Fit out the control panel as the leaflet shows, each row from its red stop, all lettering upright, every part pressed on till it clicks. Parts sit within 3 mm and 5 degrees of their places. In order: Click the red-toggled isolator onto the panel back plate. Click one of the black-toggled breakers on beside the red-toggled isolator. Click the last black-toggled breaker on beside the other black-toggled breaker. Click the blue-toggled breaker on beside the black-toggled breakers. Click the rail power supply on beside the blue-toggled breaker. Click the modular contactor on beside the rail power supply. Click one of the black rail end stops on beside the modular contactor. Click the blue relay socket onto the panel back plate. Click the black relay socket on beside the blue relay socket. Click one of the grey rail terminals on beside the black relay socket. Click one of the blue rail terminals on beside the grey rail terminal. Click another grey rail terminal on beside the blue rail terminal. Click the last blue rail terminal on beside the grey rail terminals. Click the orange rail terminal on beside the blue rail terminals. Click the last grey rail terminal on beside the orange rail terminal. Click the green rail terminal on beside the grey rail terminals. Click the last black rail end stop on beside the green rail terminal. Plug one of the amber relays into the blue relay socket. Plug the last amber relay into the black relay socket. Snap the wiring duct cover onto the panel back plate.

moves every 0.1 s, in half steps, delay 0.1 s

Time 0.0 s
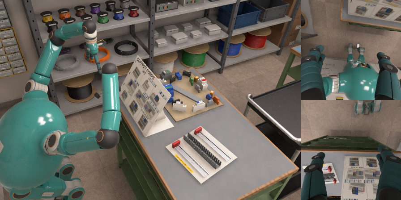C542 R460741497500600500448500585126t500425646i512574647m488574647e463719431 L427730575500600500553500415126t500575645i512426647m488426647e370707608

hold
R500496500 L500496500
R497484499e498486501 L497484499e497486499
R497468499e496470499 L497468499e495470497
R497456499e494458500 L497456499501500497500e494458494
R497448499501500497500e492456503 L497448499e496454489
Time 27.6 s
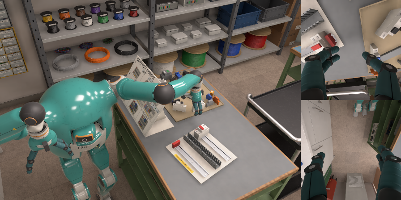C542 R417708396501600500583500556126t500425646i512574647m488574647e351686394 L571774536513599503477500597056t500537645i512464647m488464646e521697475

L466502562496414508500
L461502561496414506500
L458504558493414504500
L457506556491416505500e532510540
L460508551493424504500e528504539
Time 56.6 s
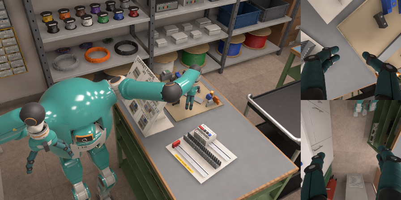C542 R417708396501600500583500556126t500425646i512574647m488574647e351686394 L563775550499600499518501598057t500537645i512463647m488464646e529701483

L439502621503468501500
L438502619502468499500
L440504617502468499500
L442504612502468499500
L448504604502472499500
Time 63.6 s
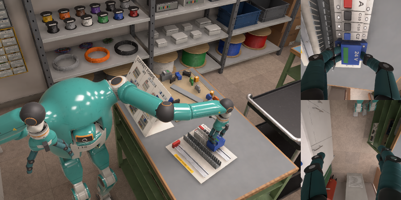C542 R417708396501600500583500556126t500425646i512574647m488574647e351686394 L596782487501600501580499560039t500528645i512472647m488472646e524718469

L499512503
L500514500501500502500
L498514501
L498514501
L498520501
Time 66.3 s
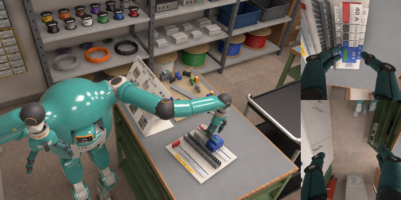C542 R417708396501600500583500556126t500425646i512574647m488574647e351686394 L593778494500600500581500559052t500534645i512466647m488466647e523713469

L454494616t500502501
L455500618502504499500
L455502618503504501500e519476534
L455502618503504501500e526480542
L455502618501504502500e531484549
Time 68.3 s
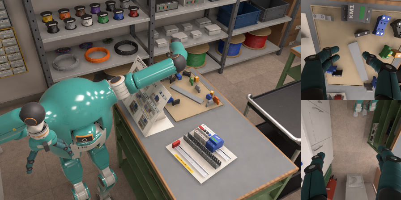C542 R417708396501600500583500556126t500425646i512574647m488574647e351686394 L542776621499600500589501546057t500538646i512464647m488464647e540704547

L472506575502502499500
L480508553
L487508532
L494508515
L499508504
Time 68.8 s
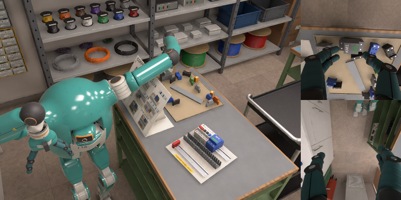C542 R417708396501600500583500556126t500425646i512574647m488574647e351686394 L534778639499600500590501544057t500538646i512464647m488464647e534709565

L500508500
hold
hold
hold
L500508500500502500500
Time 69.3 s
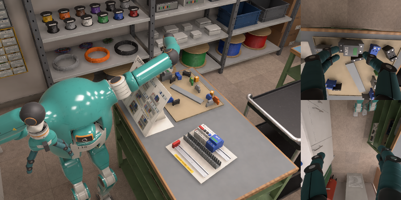C542 R417708396501600500583500556126t500425646i512574647m488574647e351686394 L534779640499600501590501544057t500538646i512464647m488464647e534709565

L500516500
L500522500
L500524500
L500522500
L500518500t500496500i500504500m500504500
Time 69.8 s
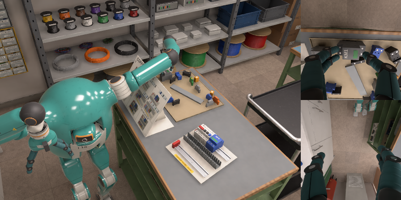C542 R417708396501600500583500556126t500425646i512574647m488574647e351686394 L534783640499600501590501544057t500538646i512464647m488464647e533709566

L500512500t500495500i500505500m500505500
L500508500t500495500i500505500m500505500
Lt500494500i500505500m500505500
Lt500494500i500505500m500505500
Lt500494500i500505500m500505500
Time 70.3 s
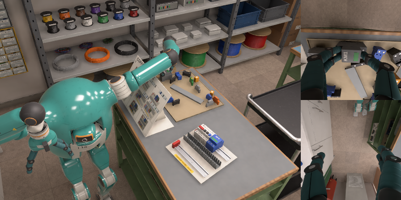C542 R417708396501600500583500556126t500425646i512574647m488574647e351686394 L534787640499600501590501544045t500531646i512469647m488469647e533710567

Lt500499500i500505500m500505500
Lt500494498i500504499m500504499
Lt500484495i500512497m500511497
Lt500474490i500518494m500518494
Lt500473490i500520494m500519494
L500498500t500473490i500520494m500520494
L500488500
L501474496500502500500
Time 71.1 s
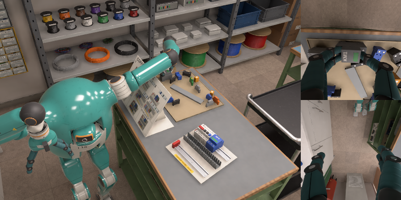C542 R417708396501600500583500556126t500425646i512574647m488574647e351686394 L534787640499600501590501544039t500528645i512472647m488472646e533710567

L506448481500510500500
L515426463502520499500
L529432429500536500500
L543450400498550501500
L548468385500558500500
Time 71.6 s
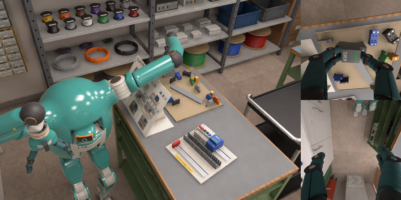C542 R417708396501600499583500556126t500425646i512574647m488574647e351686394 L539772628499600501597501524039t500528645i512472647m488472646e537706556

L549480381500560500500
L549486381498562501500
L547488381498562501500
L547488381498562501500
L549486381498562501500
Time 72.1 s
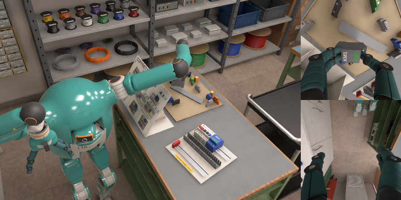C542 R417708396500600499583500556126t500425646i512574647m488574647e351686394 L552768599500600501596501472039t500528645i512472647m488472646e541698525

L549486381498562501500
L549486381500560500500
L550488383500560500500
L549488381498562501500
L549486381498562501500
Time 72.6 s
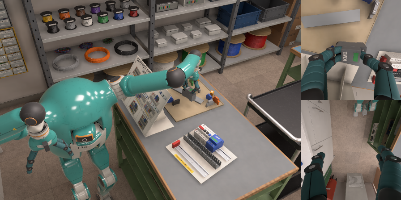C542 R417708396500600500583500556126t500425646i512574647m488574647e351686394 L566765567500600502565501424039t500528645i512472647m488472646e534693500

L549486381500562500500
L550486383500562500500
L550486383498560501500
L549488381498560501500
L549488381500562500500
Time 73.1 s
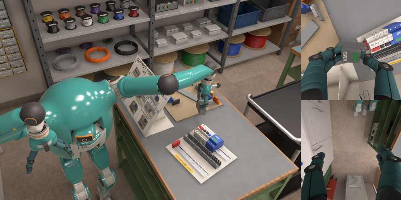C542 R417708396501600500583500556126t500425646i512574647m488574647e351686394 L581761531499600501506502400039t500528645i512472647m488472646e525691485

L549486381500562500500
L549486381498560501500
L549488381497562499500
L548494383499562498500
L547512388500558500500
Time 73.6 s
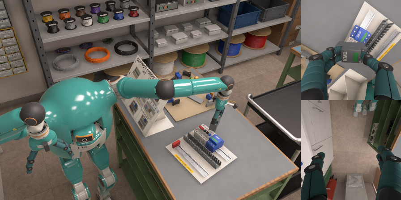C542 R417708396501600500583500556126t500425646i512574647m488574647e351686394 L595758498499600502449501414039t500528645i512472647m488472646e523694480

L545534395498554501500
L533564422498542501500
L520584453497526499500
L510578478497512499500
L504560492
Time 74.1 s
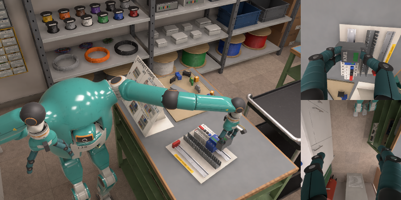C542 R417708396501600500583500556126t500425646i512574647m488574647e351686394 L604773477499600502420501440039t500528645i512472647m488472646e530708480

L502536499
L501520502
L500510500
L498508501
hold
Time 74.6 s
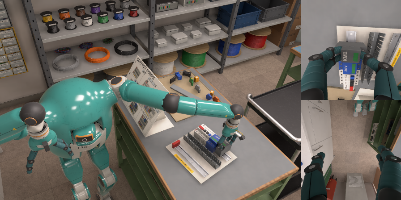C542 R417708396501600500583500556126t500425646i512574647m488574647e351686394 L605781477500600502420501440039t500528645i512472647m488472646e531713479

L500500500
hold
hold
L496502506
L493504511501500497500
L491508511
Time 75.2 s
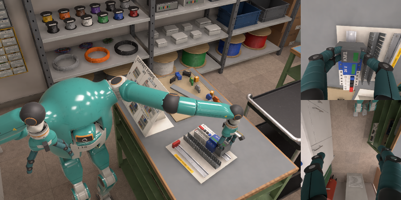C542 R417708396501600500583500556126t500425646i512574647m488574647e351686394 L604782477500600502420501440039t500528645i512472647m488472646e530713478

L490512509
L494514506
L499512503
L501514502
L500514500499498498500
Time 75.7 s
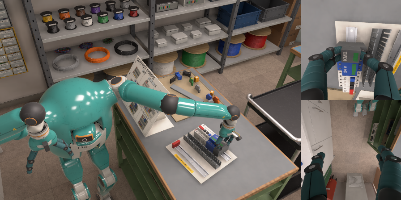C542 R417708396501600500583500556126t500425646i512574647m488574647e351686394 L603785479501600502420502441039t500528645i512472647m488472646e529713476

L500514500
L500520500500500500500t500474491i500521493m500521494
L500522500
L500522500
hold
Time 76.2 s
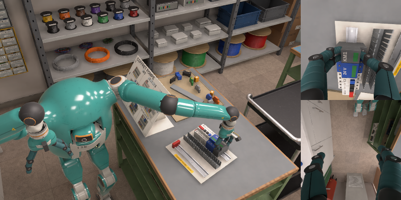C542 R416708396501600500583500556126t500425646i512574647m488574647e351686394 L603787479502600502420503440039t500528645i512472646m488472646e528714476

hold
L500512500
L500502500
L500498500
L500494500
hold
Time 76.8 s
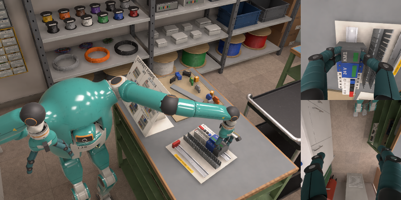C542 R417708396500600500583500556126t500425646i512574647m488574647e351686394 L603786479501600502420502440039t500528645i512472646m488472646e528713476

L499494498
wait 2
L500498500t500486496i500510498m500510498
Lt500500499i500501500m500501500
Lt500501500i500499500m500499500
L500496500t500503500i500498500m500497500
L498488501t500503500i500496500m500496500
L496476506500494500500t500499500i500500499m500500499
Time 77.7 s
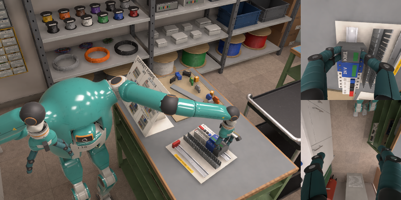C542 R417708396501600500583500556126t500425646i512574647m488574647e351686394 L603786479501600502420502440043t500530645i512470647m488470647e528713476

L483460527498474501500t500508500i500492500m500492500
L471452552497450503500t500509500i500492500m500492500
L459464575495428504500
L454484589492414503500
L450498592494410500500i500498500
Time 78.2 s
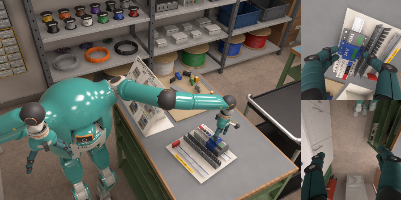C542 R417708396501600500583500556126t500425646i512574647m488574647e351686394 L597776489500600499445500416060t500539645i512462647m488462647e524704475

L450504592494410500500
L450506590494410500500
L448506593493408498500
L448506593495410497500
L448506591495410497500
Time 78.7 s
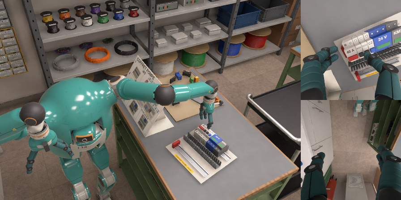C542 R417708396501600500583500556126t500425646i512574647m488574647e351686394 L583777514506600494528492404063t500541645i512461647m488461647e521698475

L450506590496410495500
L450506590498410494500
L448506591500410494500
L450506590500410494500
L449506588500410494500
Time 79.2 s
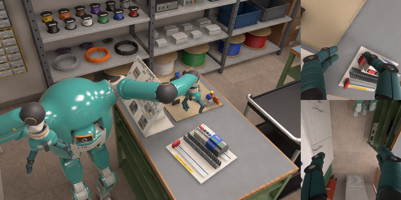C542 R417708396501600500583500556126t500425646i512574647m488574647e351686394 L570778537515599498586486452063t500541645i512460647m488461647e523698478

L449506588502410493500
L451508588504410494500
L454508585505414496500
L461510572505428496500
L469512554503444497500
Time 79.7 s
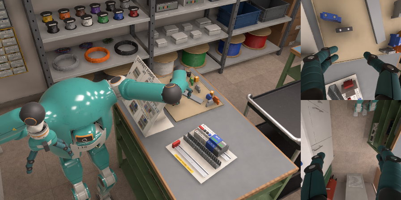C542 R417708396501600500583500556126t500425646i512574647m488574647e351686394 L556780561517598514592479533063t500541645i512460647m488461647e530704483

L482510533502466499500
L490508516502484499500
L497508505502494499500
L500508500
L500506500
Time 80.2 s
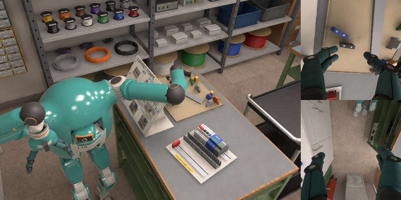C542 R417708396501600500583500556126t500425646i512574647m488574647e351686394 L550782572513597522573476564063t500541645i512460647m488461647e534707487

hold
L500500500
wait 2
L500506500
L500516500
L498526501
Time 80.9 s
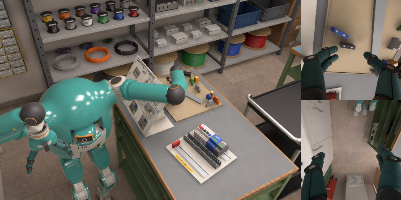C542 R417708396501600500583500556126t500425646i512574647m488574647e351686394 L550783572513597522573476564063t500541645i512460647m488461647e534708487

L498532501
L500534500
L500532500e507508508
L500528500e505502509
L500522500t500496500i500504500m500504500e504504507
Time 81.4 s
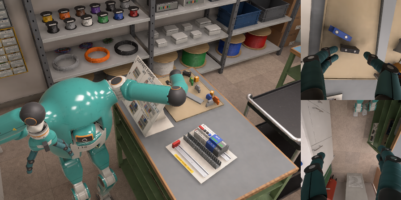C542 R417708396501600500583500556126t500425646i512574647m488574647e351686394 L549792572512597522573476564063t500541645i512460647m488461647e536711488

L500512500t500488500i500512500m500512500e503506501
L500508500t500488500i500512500m500512500
Lt500497500i500502500m500502500
Lt500492498i500506498m500505498
Lt500485496i500512497m500509497
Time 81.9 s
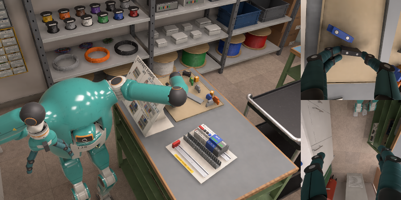C542 R417708396501600500583500556126t500425646i512574647m488574647e351686394 L549795572513597522573476564047t500533646i512468647m488470647e537712489

Lt500480494i500516496m500514496
Lt500483496m500510498
Lt500482496i500521496m500508499
hold
Li500523495m500504500
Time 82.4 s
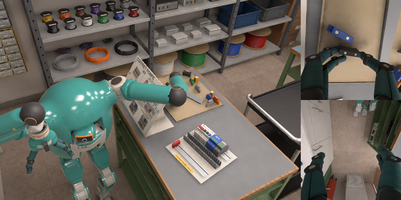C542 R417708396501600500583500556126t500425646i512574647m488574647e351686394 L549795572513597522573476564037t500528644i512466646m488482643e537712489

Lt500485496m500502500
L501492497
L504480494
L521464474t500483495i500526494m500502500
L540452449500498500500
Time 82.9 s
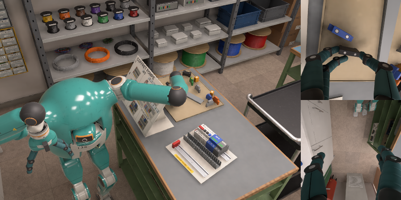C542 R417708396501600500583500556126t500425646i512574647m488574647e351686394 L550793572513597522573476564035t500527645i512465647m488486643e536711488

L560452426
L571460409498496501500
L573468402498494501500
L571470401
L569472397499496498500
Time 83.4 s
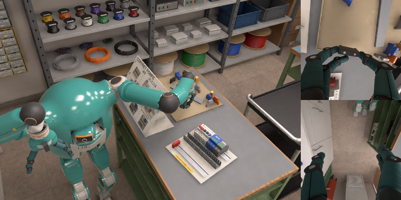C542 R417708396501600500583500556126t500425646i512574647m488574647e351686394 L566781551512597522571476566033t500526645i512465647m488488643e525710473

L569472395497494499500
L566470394
L564470395497496499500
L562472393497494499500
L559472392
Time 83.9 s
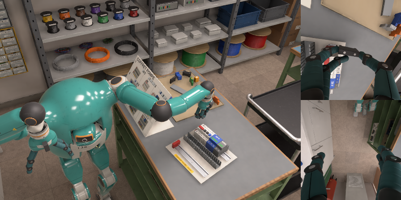C542 R417708396501600500583500556126t500425646i512574647m488574647e351686394 L585773523512597522568476569033t500526645i512465647m488488643e518713465

L557472391499496498500
L554472389499494498500
L553474388497494499500
L552480388
L543506400497496499500
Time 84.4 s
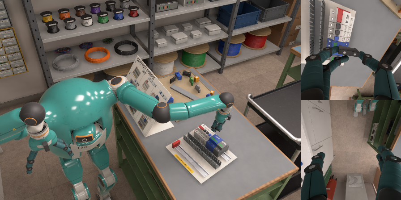C542 R417708396501600500583500556126t500425646i512574647m488574647e351686394 L601766493511597523565476572033t500526645i512465647m488488643e521716466

L537532414
L529558434
L518582458496498501500
L508588480
L504570494497500499500
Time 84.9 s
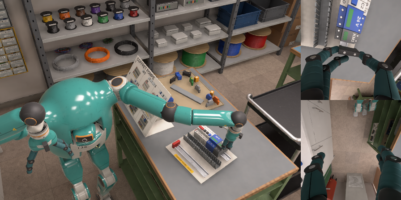C542 R417708396501600500583500556126t500425646i512574647m488574647e351686394 L609774473511597523563476574033t500526645i512465647m488488643e530725475

L501546497
L500526500
L500514500
L500510500
L500508500
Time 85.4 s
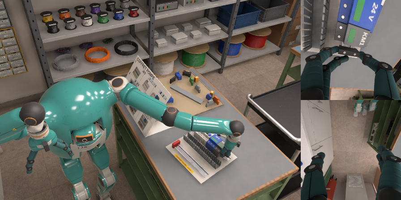C542 R417708396501600500583500556126t500425646i512574647m488574647e351686394 L610789471511597522563477574033t500526645i512465647m488488643e530731475

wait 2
L500500500
hold
L499502503501500502500
L496504508501500504500
L496506512500500506500
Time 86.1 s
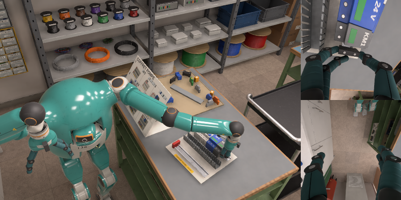C542 R417708396501600500583500556126t500425646i512574647m488574647e351686394 L610790471510597522563477574033t500526645i512465647m488488643e530732475

L494508515500500506500
L496512512500500506500
L496514506t500485495i500528493
L499514503
L499516503
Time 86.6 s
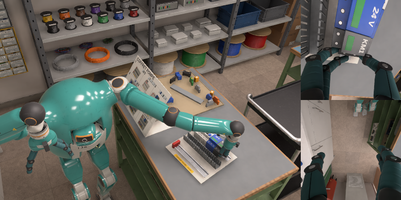C542 R417708396501600500583500556126t500425646i512574647m488574647e351686394 L608793474506597522564480574033t500526645i512465647m488488643e532733476

L499516503500500500500
L499516503
L499520503
L499520503
hold
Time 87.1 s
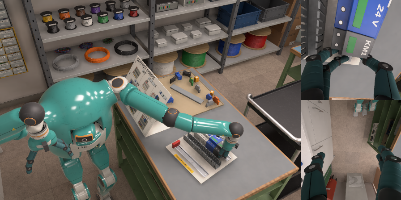C542 R417708396501600500583500556126t500425646i512574647m488574647e351686394 L608795474506597522565480574033t500526644i512466647m488488643e532734476

Li500525494
L501508504
L501502504
L501496504
L501492504
